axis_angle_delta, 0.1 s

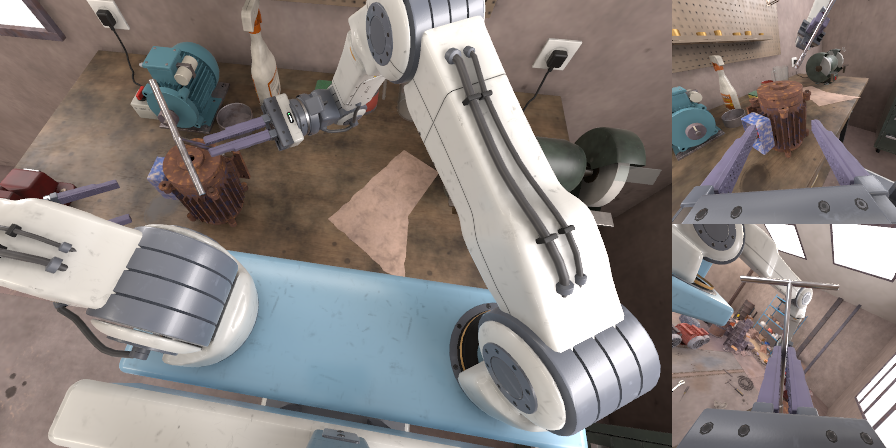R 527 237 317, -63 77 13, 70 48 53, 7. L 471 468 174, 63 -75 -22, -76 -64 0, 80. Camera 221 -10 726, 43 8 -90, 16 -99 -1

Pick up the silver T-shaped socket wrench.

right position: -1.9 1.9 0.8; rotation: -0.12 0.99 -0.06 15.8; gripper: 0.0
